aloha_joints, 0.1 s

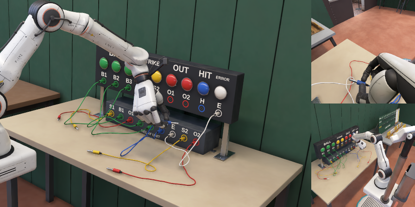R joints 19 30 90 -59 75 150, 622 -358 166, 46 -37 -80, -86 -40 -31, 0, tips 25 51 154, 27 78 156, 9 64 89, -15 61 79, -31 59 72. Torso joints 523. Base. Camera -699 -1235 755, 78 55 -30, 60 -80 7
[0.333, 0.526, 1.571, -1.037, 1.306, 2.609, 0.00, 0.025, 0.051, 0.154, 0.027, 0.078, 0.156, 0.009, 0.064, 0.089, -0.015, 0.061, 0.079, -0.031, 0.059, 0.072, 0.523, 0.000, 0.000, 0.000]

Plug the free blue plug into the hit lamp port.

[0.362, 0.491, 1.606, -1.037, 1.125, 2.474, 0.00, 0.027, 0.065, 0.148, 0.028, 0.064, 0.148, 0.010, 0.064, 0.089, -0.015, 0.062, 0.079, -0.030, 0.059, 0.072, 0.523, 0.000, 0.000, 0.000]
